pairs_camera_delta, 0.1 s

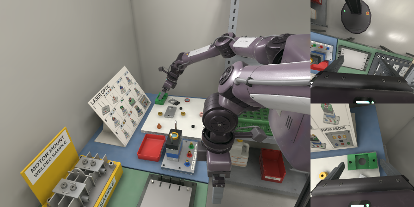R 50 -68 1389, -39 66 64, 33 -55 77, 110. L 152 191 551, 9 83 55, -12 56 -82, 110. Base. Camera 782, -9 -82 -56

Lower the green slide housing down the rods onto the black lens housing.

R: position x=+2 y=+14 z=+8 rotation rx=+0.3 ry=-0.2 rz=+0.2 | L: position x=+0 y=+0 z=+0 | base forward=+0 left=+0 turn_left=+0.0
